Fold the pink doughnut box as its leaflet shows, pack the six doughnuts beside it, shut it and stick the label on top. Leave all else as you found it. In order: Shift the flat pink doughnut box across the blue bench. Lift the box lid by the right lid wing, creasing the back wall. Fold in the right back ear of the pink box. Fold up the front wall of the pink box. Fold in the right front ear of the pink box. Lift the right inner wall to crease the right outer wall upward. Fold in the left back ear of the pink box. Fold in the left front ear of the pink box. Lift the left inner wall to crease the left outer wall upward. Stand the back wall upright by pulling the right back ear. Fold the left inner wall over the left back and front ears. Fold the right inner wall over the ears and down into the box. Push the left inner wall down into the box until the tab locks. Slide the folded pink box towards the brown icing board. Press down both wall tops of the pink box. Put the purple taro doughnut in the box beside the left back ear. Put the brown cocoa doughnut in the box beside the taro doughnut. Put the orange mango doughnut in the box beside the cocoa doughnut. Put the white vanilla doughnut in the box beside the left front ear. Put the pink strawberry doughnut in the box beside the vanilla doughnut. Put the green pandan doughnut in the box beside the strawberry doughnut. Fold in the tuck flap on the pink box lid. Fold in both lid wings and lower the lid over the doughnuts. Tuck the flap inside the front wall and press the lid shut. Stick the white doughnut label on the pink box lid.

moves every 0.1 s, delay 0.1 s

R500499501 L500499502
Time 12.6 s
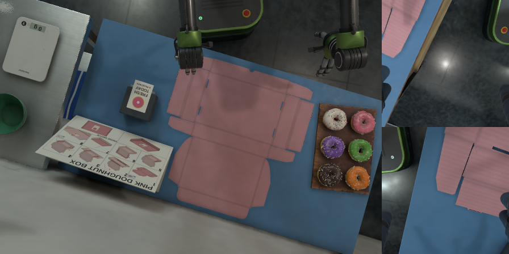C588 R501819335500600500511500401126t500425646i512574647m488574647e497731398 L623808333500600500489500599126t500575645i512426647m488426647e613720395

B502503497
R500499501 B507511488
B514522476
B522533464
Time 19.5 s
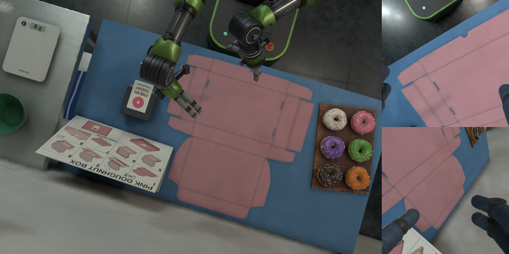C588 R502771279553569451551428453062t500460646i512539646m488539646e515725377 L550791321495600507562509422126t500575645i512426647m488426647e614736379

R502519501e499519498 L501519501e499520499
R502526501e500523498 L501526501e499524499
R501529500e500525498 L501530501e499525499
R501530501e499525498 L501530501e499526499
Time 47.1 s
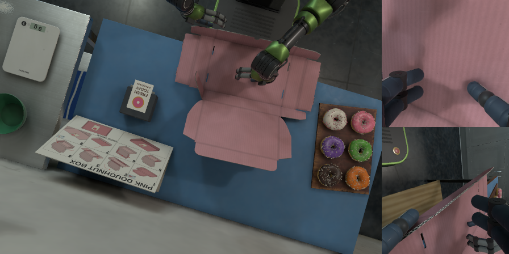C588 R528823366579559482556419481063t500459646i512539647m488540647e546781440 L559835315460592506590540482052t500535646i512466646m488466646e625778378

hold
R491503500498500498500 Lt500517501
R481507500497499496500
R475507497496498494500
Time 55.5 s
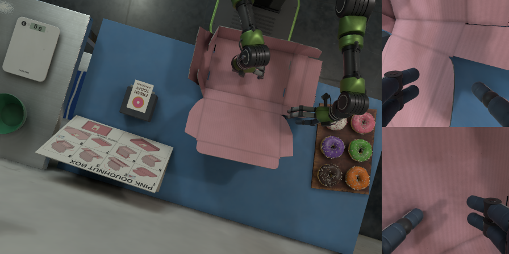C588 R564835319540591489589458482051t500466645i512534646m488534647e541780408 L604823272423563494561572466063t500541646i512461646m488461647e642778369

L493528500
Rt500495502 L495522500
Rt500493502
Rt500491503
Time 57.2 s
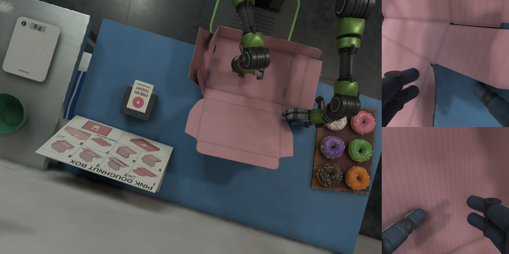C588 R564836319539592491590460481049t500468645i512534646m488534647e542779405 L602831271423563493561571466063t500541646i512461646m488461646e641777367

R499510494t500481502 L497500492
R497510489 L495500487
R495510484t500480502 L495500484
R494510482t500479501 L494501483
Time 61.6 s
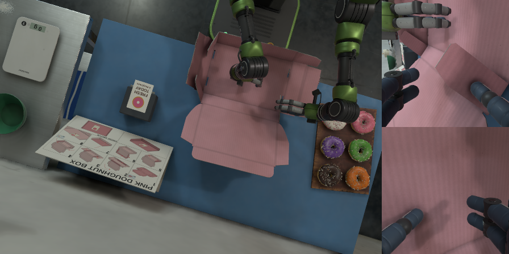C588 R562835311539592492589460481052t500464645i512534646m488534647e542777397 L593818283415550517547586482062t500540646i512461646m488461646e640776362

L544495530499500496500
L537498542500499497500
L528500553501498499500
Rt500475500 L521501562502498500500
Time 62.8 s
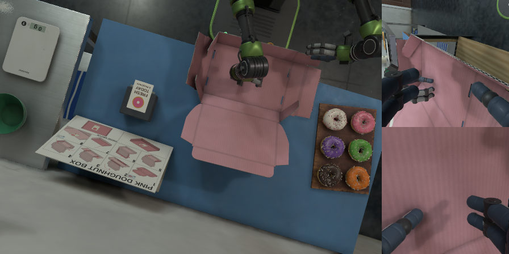C588 R562835311539592492589460481052t500464645i512534646m488534647e542777397 L620818337416553513551585488063t500540646i512461646m488461646e640781415

L497527495
L494514481502502500500
Rt500476500 L491502474500503502500
L488492471499503503500
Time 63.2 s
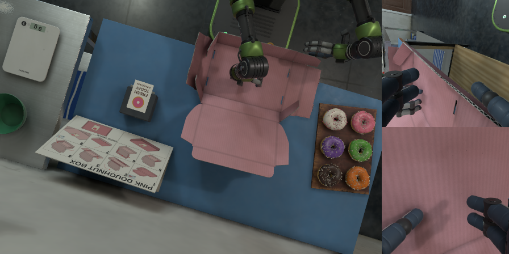C588 R562835311539592492589460481052t500464645i512534646m488534647e542777397 L621826339417553519552585491063t500540646i512461646m488461646e640781414

L486487471498503503500
L481486474
Rt500476501 L476486478
L471489485
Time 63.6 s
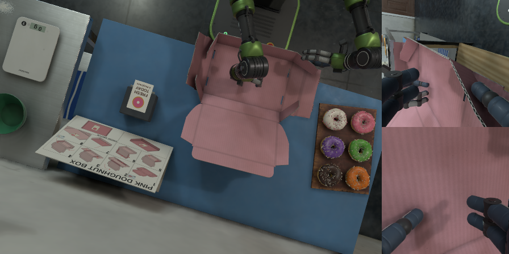C588 R562835311539592492590460481052t500464645i512534646m488534647e542777397 L617823330416550521549586488063t500541646i512461646m488461646e642782406

L468492491
L467496500
L467500506
L470505514
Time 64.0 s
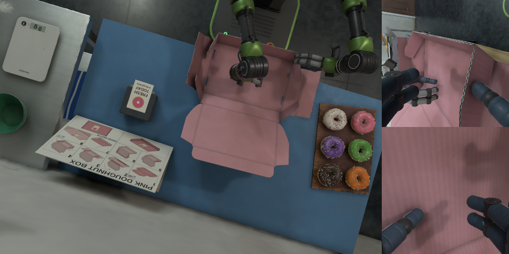C588 R562835311539592492590460481052t500465646i512534646m488534647e542777397 L607820327416550521549586488063t500541646i512461646m488461646e643782403

L475508518
L483507515
Rt500475500 L493503507
L505497496
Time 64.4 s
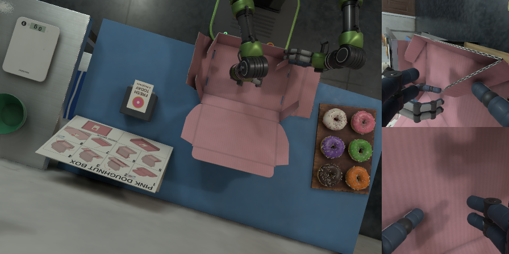C588 R562835311539592492590460481052t500465646i512534646m488534647e542777397 L599821332416550521549586488063t500541646i512461646m488461646e644782408

L516492488t500500499
L526491483499500501500
L533493481497500501500
L538497482496500501500
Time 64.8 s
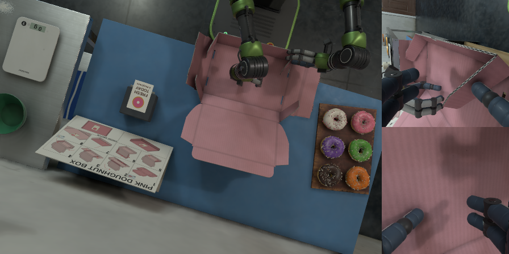C588 R562835311539592492590460481052t500465646i512534646m488534647e542777397 L603819330416550520548587487063t500541645i512461646m488461646e644782406

L539500484495500501500t500500501
L528501488
L514502493497500500500
L503501497
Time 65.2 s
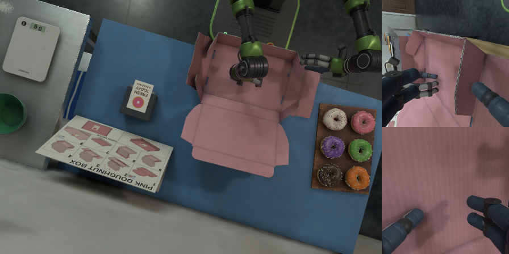C588 R562835311539592492590460481052t500465646i512534646m488534647e542777397 L616818325415549518547587483063t500541645i512461646m488461646e643783402

Rt500474499
hold
hold
Rt500474500 L515508497498500500500t500498500i500502500m500502500
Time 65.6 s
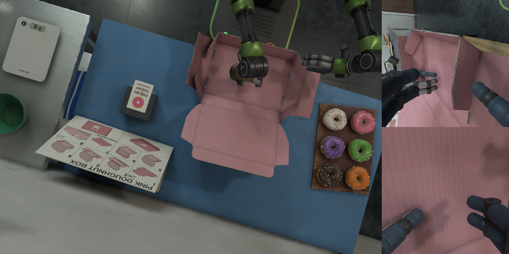C588 R562835311539592492590460481052t500465645i512534646m488534647e542777397 L617819324415550517547586482063t500541646i512461646m488461646e643783402

L532515495496500501500t500493499i500505500m500505500
L546521494494500502500t500498500i500502500m500502500
L549523493494500502500t500490498i500508499m500508499
L546525493495500501500t500500501i500501500m500501500
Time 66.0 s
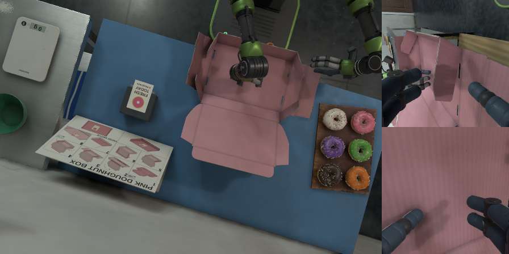C588 R562835311539592492589460481052t500465645i512534646m488534647e542777397 L628823323414549515545586478056t500537645i512464647m488464647e642783401

L540527493496500500500t500501500
L529529495
L518529497
L501526501
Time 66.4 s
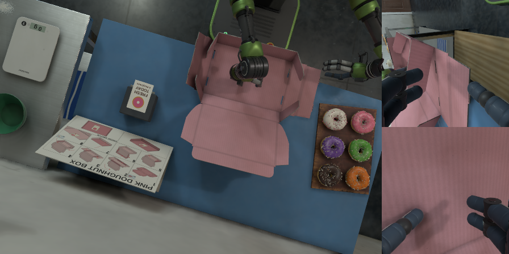C588 R562835311539592492590460481052t500464645i512534646m488534647e542777397 L641832322413549513544586474054t500536645i512465646m488465646e644783397

L485520503
Rt500475500 L474512506
L469504507
L473492505502500499500
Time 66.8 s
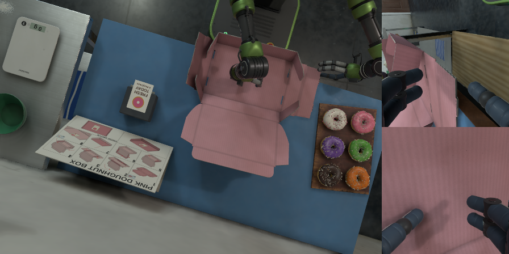C588 R562835311539592492590460481052t500465645i512534646m488534647e542777397 L637839323414549513545585474054t500536645i512465646m488465646e644783397

L480482502503500499500
L486473498504500499500
L488467495504500499500
L487465492
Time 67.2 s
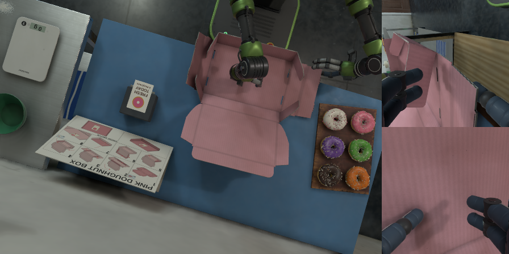C588 R562835311539592492590460481052t500465645i512534646m488534647e542777397 L631833324414550514546586476055t500537645i512465646m488465646e642783401

L484465490
Rt500476501 L480468487
L477471485t500498500
L474474483t500497500
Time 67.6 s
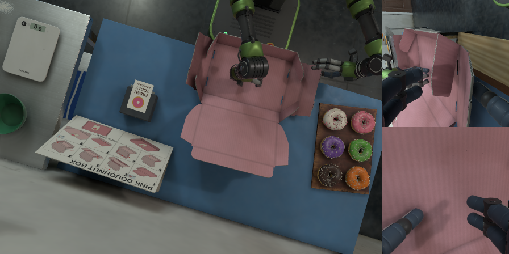C588 R562835311539592492590460481052t500465645i512534646m488534647e542777397 L626821321415550515546586478056t500538645i512465646m488465646e643783400

L472477481
L469480480
L468483481t500497500
L466486483
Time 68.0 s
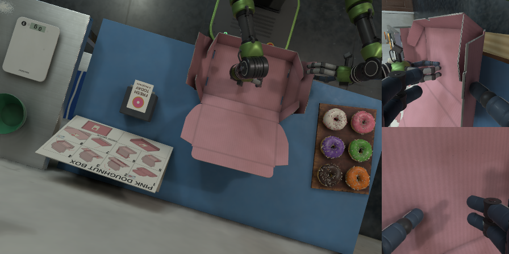C588 R562835311539592492590460481052t500465646i512534646m488534647e542777397 L617813315415550515546586478056t500538645i512465646m488465646e644783395

L464488487t500497500
L462491494
Rt500476500 L461494501
L461499506
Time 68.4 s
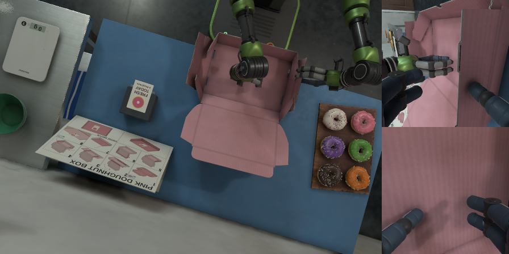C588 R562835311539592492590460481052t500465646i512534646m488534647e542777397 L605809311415550515546586478054t500536645i512465646m488465646e644782390

L461503508t500498500i500501500m500501500
L461508509
L463510509
L473508507
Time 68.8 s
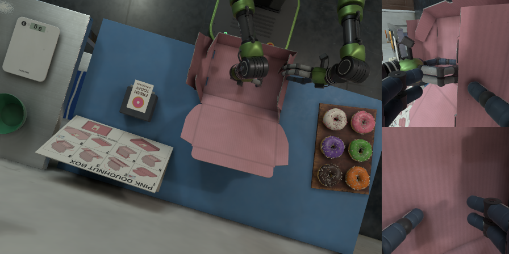C588 R562835311539592492590460481052t500465646i512534646m488534647e542777397 L594810313415550515546586478054t500536645i512465647m488465647e643782392

L487505503
L510501500
L528499497
L542497496
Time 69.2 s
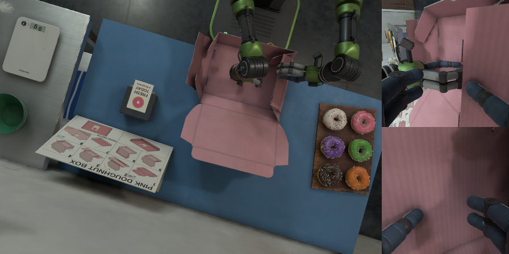C588 R562835311539592492590460481052t500465646i512534646m488534647e542777397 L590811315415550515546586478050t500533645i512465647m488465647e643783394

L547497496t500502501
L547500499t500502501
L544504504t500502500
L540510510
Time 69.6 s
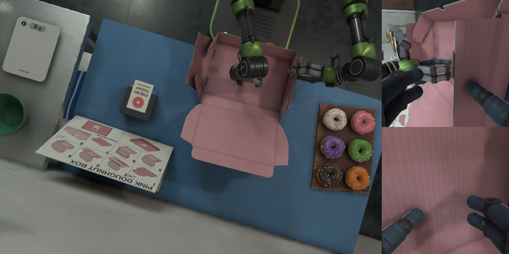C588 R562835311539592492590460481052t500465646i512534646m488534647e542777397 L604810314414550515546586478052t500535646i512465647m488465647e643783394

R498511501 L537514513t500501500
R501504504497500498500 L535515513
R502496508496501499500 L534514511499500499500t500496500i500504500m500504500
R498486510494502499500 L533512506498500499500t500494499
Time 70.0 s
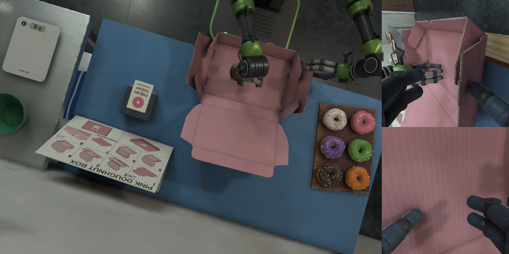C588 R563835311539591490589460481055t500462646i512534646m488534647e542777398 L619814318414549515546586478053t500536646i512466647m488466647e643783398

R490476511494502500500t500482499 L532509503497500498500t500497500i500503500m500503500
R476465508492502500500t500493499 L532507501497500498500t500496500i500503500m500503500
R464456504491501501500t500497499i500498500m500498500 L530506501497500498500t500488497i500509498m500509498
R456453501491500501500t500509500 L522504500t500497499i500503499m500503499
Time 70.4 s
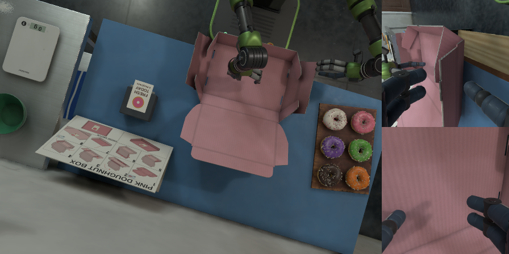C588 R560828313539591484589459482074t500442646i512534646m488534647e541780404 L628817319415551514547585476045t500531646i512469647m488469647e643783398

R453454499492500502500t500511500 Lt500491498i500508499m500508499
R452461497495499503500t500512500 Lt500504501i500498501m500498501
R451470496499497504500t500512500i500496500m500496500 L500501501500500499500
R449482493504494505500t500512500
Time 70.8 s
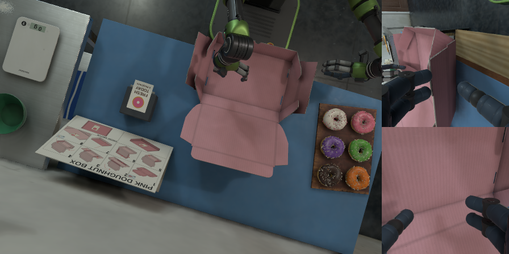C588 R543812312537590475590459486061t500454646i512532646m488532647e538780407 L634819319415552513548584475033t500525644i512475646m488475646e644783397

R447493490509493506500t500512500i500495500m500495500 Lt500503501
R446501489513492507500t500512500
R446504487515491508500t500503500i500497500m500496500
R447505487515491508500t500512497i500488498m500488498
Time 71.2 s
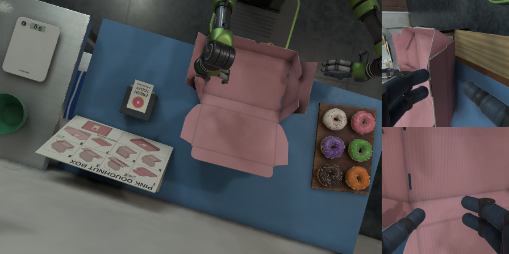C588 R525809309532594488594467490042t500468646i512527646m488527647e534777398 L634819319416552513548584475039t500529645i512472646m488472646e644783397

R450504488514491508500t500505500i500498500m500498500
R464503493510494506500t500504500
Rt500500501
hold
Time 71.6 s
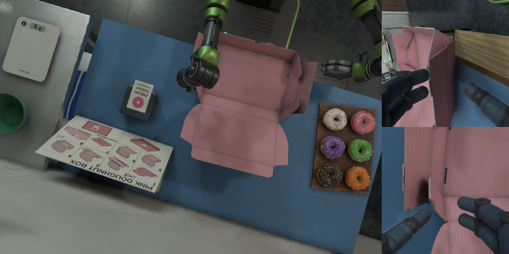C588 R509811305525597505597475494032t500474645i512523646m488523646e529772385 L634819319416552513548584475040t500529646i512472646m488472646e643783398

hold
hold
hold
hold
hold
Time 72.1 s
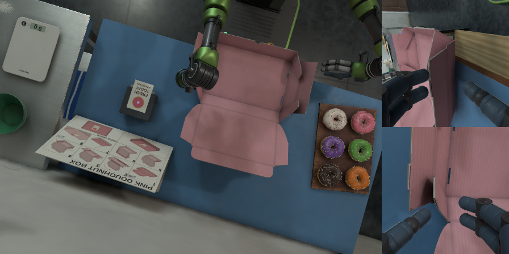C588 R509811305524597505597476495033t500474645i512524646m488524646e529771384 L634819319416552513548584475040t500529646i512472646m488472646e643783398

L500498502
hold
hold
hold
hold
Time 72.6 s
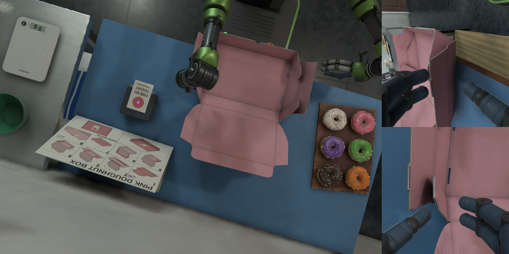C588 R509811305524597505597476495033t500474645i512524646m488524646e529771384 L634818319416552513548584475040t500529646i512472646m488472646e643783398

R501510501 L501505501500497500500t500498500i500501500m500501500
R503521502t500503500i500497500m500498500 L503511500501495500500t500492498i500505499m500505499
R504528503500499499500t500504499m500497499 L504515500502493500500t500498500i500501500m500501500
R505527503t500503500m500497500 L504516500502493500500t500491498i500507499m500507499
R507518502501502502500t500504500i500496500m500496500 L504516500502492500500t500499501i500502501m500502501
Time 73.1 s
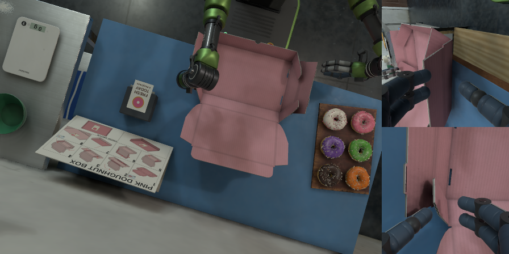C588 R509817305524597506597476495029t500476645i512523646m488523646e529772385 L635821319415552510549584478032t500524645i512475646m488475646e643783399

R509508501502505506500i500496501m500496501 L504517500502492500500t500497501i500504501m500504501
R510500500502507509500t500504500i500496500m500496500 L504517500502492500500t500498501i500504501m500504501
R511498499502508511500t500504500i500495500m500495500 L503516500502493500500t500498499i500502499m500502499
R511498499503508511500t500504500i500494500m500495500 L502511501t500491497i500507498m500507498
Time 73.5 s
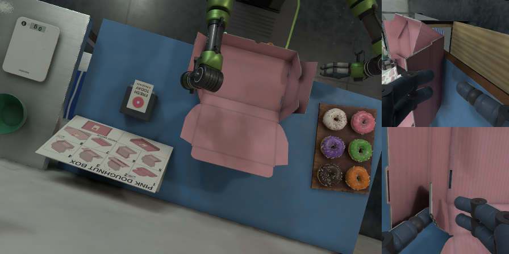C588 R512821306520598506598481491021t500480645i512519647m488519647e531772386 L636827319415552503551585484025t500521645i512479647m488479647e643783400

R511498499503508511500t500504500m500495500 Lt500501500i500501500m500501500
R507498499502506507500t500504500i500495500m500495500 Lt500497499i500503499m500503499
Rt500504500i500494500m500495500 Lt500493498i500506498m500506498
Rt500504500i500494500m500495500 Lt500490497i500508498m500508498
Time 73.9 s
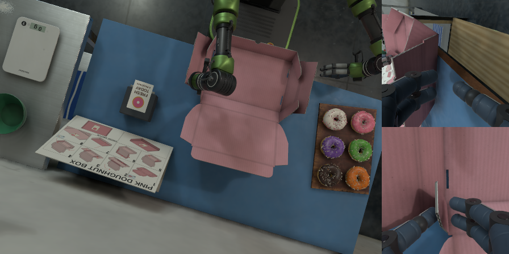C588 R515821305508599508598494481011t500485645i512513647m488513647e534771383 L637830318414552500551585487018t500518644i512483646m488483646e642783400

Rt500504500i500494500m500495500 Lt500493498i500506499m500506499
R500500502500500500500t500504500i500495500m500495500 Lt500508503i500495502m500495502
R501500502499500501500t500505500m500495500
R504502507493502504500t500509496i500492496m500493497 Lt500508503
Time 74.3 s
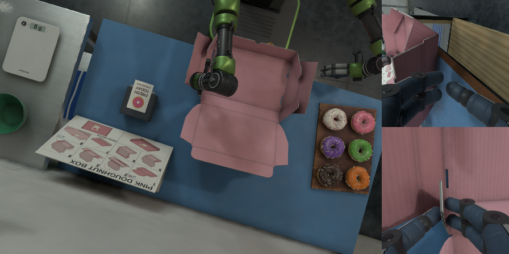C588 R515820305507599508598494480001t500489646i512507647m488507647e534771383 L637830318414552500551585487005t500511642i512488645m488488645e642783400

R507504513486504507500t500519489i500484491m500486492
R510506518481505510500t500526483i500478487m500479488
R511507519479505511500 L500499501
R511508518479506512500i500478488
